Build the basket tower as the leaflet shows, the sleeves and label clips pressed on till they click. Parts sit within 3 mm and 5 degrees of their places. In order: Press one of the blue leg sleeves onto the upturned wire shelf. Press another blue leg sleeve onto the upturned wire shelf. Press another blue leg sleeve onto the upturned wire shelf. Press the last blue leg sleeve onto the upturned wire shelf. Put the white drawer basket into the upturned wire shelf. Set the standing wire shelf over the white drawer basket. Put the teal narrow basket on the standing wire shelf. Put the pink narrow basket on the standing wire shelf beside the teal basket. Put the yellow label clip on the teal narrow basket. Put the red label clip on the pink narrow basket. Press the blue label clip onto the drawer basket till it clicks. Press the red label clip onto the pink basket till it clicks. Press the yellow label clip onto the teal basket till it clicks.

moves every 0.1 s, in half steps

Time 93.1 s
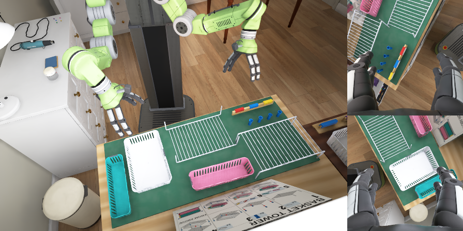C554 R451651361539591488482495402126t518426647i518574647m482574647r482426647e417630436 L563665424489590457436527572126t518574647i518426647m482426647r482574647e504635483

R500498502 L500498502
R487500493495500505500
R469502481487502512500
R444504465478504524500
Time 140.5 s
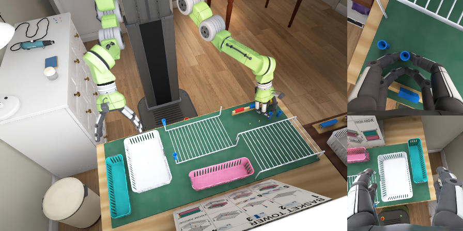C554 R440655346509585448401500484126t518426647i518574647m482574647r482426647e423629451 L597708400523593471422500438005t519510645i518488645m482495645r482504645e535641479

L496450499m500545460
L491450494500502500500
L475446482500508500500
L460440469500512500500
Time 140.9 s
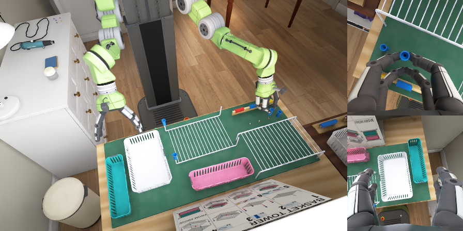C554 R440655347509585448401500484126t518426647i518574647m482574647r482426647e423629451 L593697397523593470420500440005t519510645i518488645m482495645r482504645e534638479

L442438455500518500500
L431444448500520500500
L424460443500520500500
L419474438500520500500
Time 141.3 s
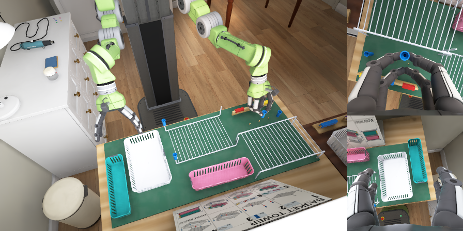C554 R440655346509585448401500484126t518426647i518574647m482574647r482426647e423629451 L579688386519593467412501452005t519510645i518488645m482495645r482504645e531635475

L418488435500522500500
L416494435500522502500
L415498437500520502500
L419500440500518500500
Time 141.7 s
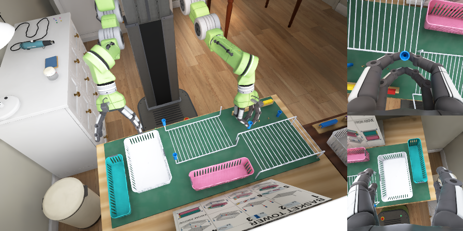C554 R440655346509585448401500484126t518426647i518574647m482574647r482426647e423629451 L561687372514593465406501465005t519510645i518488645m482495645r482504645e528632468

L438514454500516500500
L459526471498510502500
L482522488
L495508497498502500500
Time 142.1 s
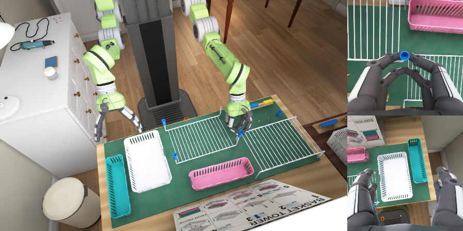C554 R440655346509585448401500484126t518426647i518574647m482574647r482426647e423629451 L554691366511593464404500471005t519510645i518488645m482495645r482504645e526632463

hold
L499498504
hold
L500504500502500502500
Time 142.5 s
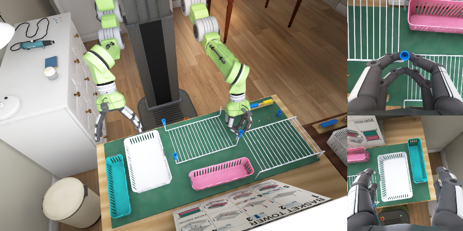C554 R440655346509585448401500484126t518426647i518574647m482574647r482426647e423629451 L554691366511593464404501472005t519510645i518488645m482495645r482504645e525632463

L498508498
L498512500
L500514502
L500514502
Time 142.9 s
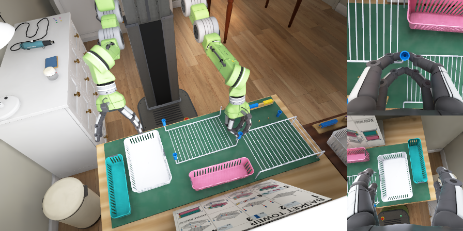C554 R440655346509585448401500484126t518426647i518574647m482574647r482426647e423629451 L554694366510593465404500472005t519510645i518488645m482495645r482504645e526632462

L500512502
L500506502
hold
hold
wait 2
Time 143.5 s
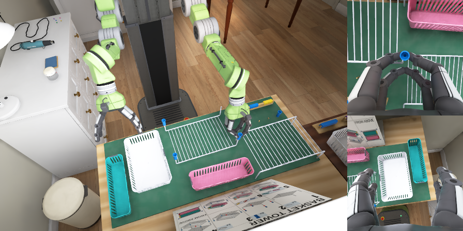C554 R440655346509585448401500484126t518426647i518574647m482574647r482426647e423629451 L554695366510593465404500472005t519510645i518488645m482495645r482504645e526633462

L501498504
hold
hold
hold
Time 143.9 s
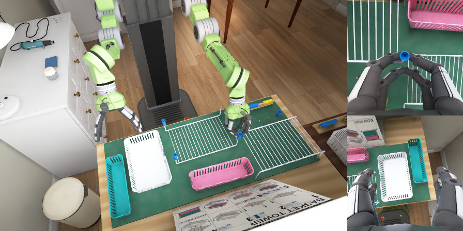C554 R440655346509585448401500484126t518426647i518574647m482574647r482426647e423629451 L554695366510593465404500472005t519510645i518488645m482495645r482504645e526633463

Lt500482490i500528484m500527483r500472482
Lt500501500i500501500m500501500r500499500
Li500499500m500499500r500501500
Lt500501500i500499500m500499500r500501500
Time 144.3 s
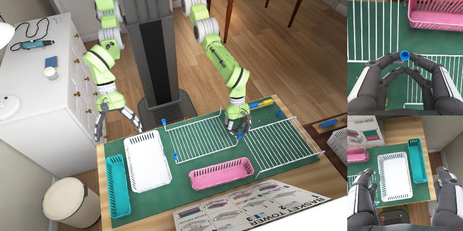C554 R440655346509585448401500484126t518426647i518574647m482574647r482426647e423629451 L554695366510593465404500472010t519512645i518486646m482493646r482506646e526633463

Lt500501499i500499499m500499499r500501499
Lt500502499i500499499m500499499r500501499
Lt500508500i500493500m500490500r500510500
Lt500508502i500492501m500489501r500512501
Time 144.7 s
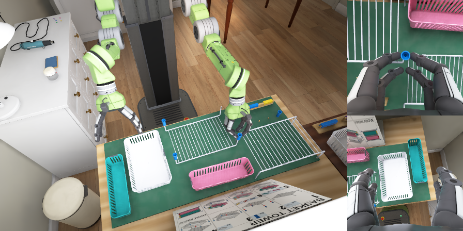C554 R440655346509585448401500484126t518426647i518574647m482574647r482426647e423629451 L554695366510593465404500472019t519518645i518482645m482488645r482511646e526633463

Lt500505502i500495501
Lt500501501i500499501m500495501r500506501
L500494502t500499500
L499488504
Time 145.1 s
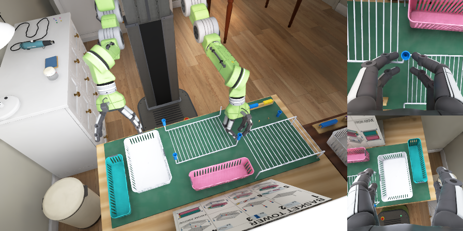C554 R440655346509585448401500484126t518426647i518574647m482574647r482426647e423629451 L554695366510593465404500472025t519520646i518479647m482481646r482519647e526633463

L499480504i500501500m500499500
L499474504
L502474502
L502480500
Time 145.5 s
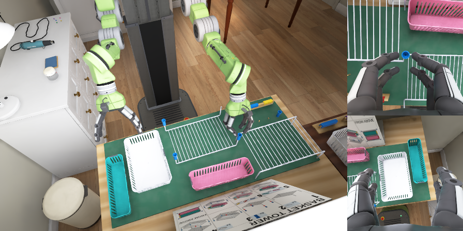C554 R440655346509585448401500484126t518426647i518574647m482574647r482426647e423629451 L554690366510593464404500472024t519520646i518480647m482480646r482519647e526632463

hold
L500494502
hold
Lt500496500i500505500m500505500r500495500
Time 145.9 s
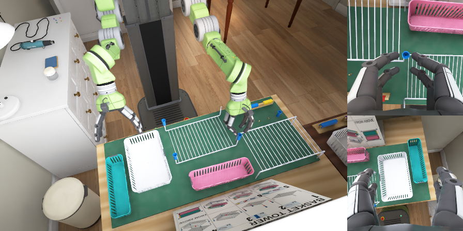C554 R440655346509585448401500484126t518426647i518574647m482574647r482426647e423629451 L554689366510593465404500472023t519520646i518480647m482480646r482519647e526631463

hold
Lt500496500i500505500r500494500
Lt500496500i500505500m500505500r500494500
Lt500496500i500505500m500505500r500494500
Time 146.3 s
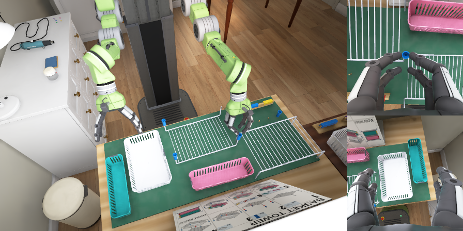C554 R440655346509585448401500484126t518426647i518574647m482574647r482426647e423629451 L554689366510593465404500472011t519514646i518486647m482486647r482512647e526631463

Lt500496500i500505500m500505500r500494500
Lt500496500i500505500m500505500r500494500
Lt500496500i500505500m500505500r500494500
Lt500496500i500505500m500505500
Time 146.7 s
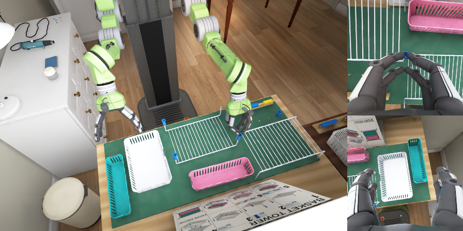C554 R440655346509585448401500484126t518426647i518574647m482574647r482426647e423629451 L554689366510593465404500472001t519509646i518492647m482492647r482506647e526631463

Lt500496500i500505500m500505500
L500504502t500496500i500503500r500498499
L502512502t500498499i500505498m500506498r500494497
L501518504t500496499i500507497m500507497r500492497
